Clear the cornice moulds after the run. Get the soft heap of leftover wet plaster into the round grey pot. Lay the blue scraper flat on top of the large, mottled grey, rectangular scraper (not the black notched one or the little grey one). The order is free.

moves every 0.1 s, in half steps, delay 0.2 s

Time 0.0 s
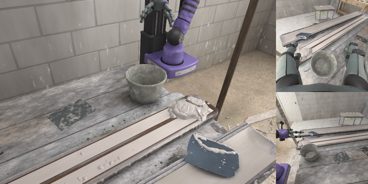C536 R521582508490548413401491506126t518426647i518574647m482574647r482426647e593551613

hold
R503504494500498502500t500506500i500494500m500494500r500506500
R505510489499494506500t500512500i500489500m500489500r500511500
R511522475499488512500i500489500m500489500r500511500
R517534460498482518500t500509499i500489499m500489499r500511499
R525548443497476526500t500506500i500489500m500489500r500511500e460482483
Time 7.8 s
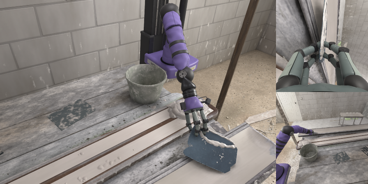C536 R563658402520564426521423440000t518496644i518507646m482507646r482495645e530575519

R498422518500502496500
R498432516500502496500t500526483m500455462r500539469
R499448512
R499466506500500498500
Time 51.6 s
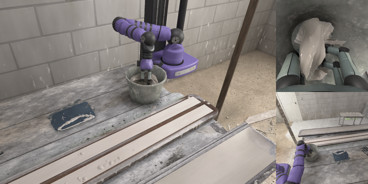C536 R511668494498595469494469405000t518490634i518490617m482482608r482487633e469615585

R502496502t500448504i500573518m500578526r500451504
Rt500467499i500542500m500550501r500461497
Rt500488499i500519498m500521497r500487498
Ri500504499m500505498r500501500
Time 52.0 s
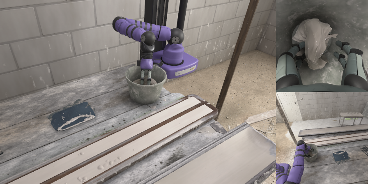C536 R511668494498595469494469405107t518436646i518559647m482558648r482435646e469614585

R500498500t500503500m500499500
R500490500i500499500
R500480500498500500500
R500468500496500502500
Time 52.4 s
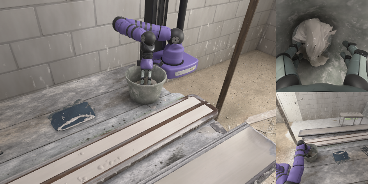C536 R511667494498595469495469405110t518437646i518563646m482563646r482436646e469614585

R500456502494500501500
R500444502492500499500
R500438502492500499500e504484515
R500434500492500501500
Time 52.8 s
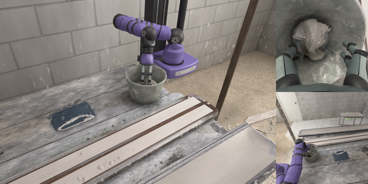C536 R511658494498594465495465407110t518437646i518563646m482563646r482436646e470609587

R500432500490500501500
R500428504486500500500
R499424508482500500500
R499420508480500502500e504492531
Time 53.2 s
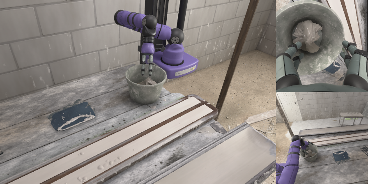C536 R511642494498590457495457410110t518437646i518563646m482563646r482436646e472605591

R501420506478500501500
R504430504480500502500
R501442506484500500500
R502462502488500501500
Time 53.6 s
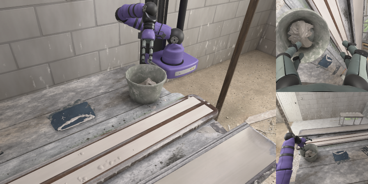C536 R511625496496582443495443418110t518437646i518563646m482563646r482436646e473603598

R500478502
R500490500
hold
hold
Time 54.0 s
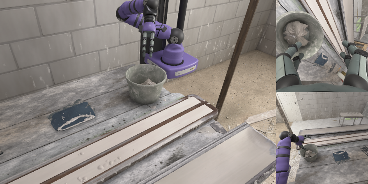C536 R511619496496579439495439421110t518437646i518563646m482563646r482436646e474602600

R498500502498500500500
hold
hold
hold
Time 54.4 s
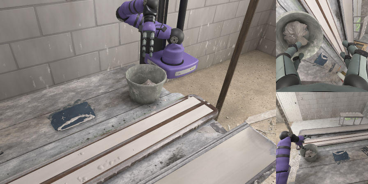C536 R511619496496579438495438421110t518437646i518563646m482563646r482436646e474602600

R500500500
hold
hold
hold
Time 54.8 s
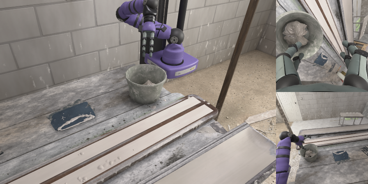C536 R511619496496579438495438421110t518437646i518563646m482563646r482436646e474602600

hold
hold
hold
hold
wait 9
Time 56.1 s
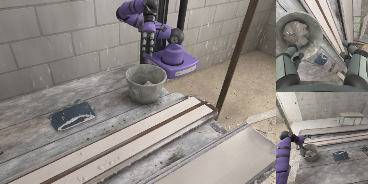C536 R511619496496579438495438421110t518437646i518563646m482563646r482436646e474602600

hold
hold
hold
hold
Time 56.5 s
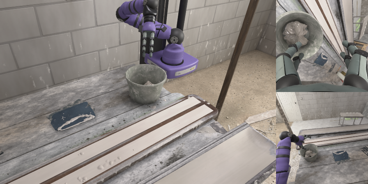C536 R511619496496579438495438421110t518437646i518563646m482563646r482436646e474602600

done
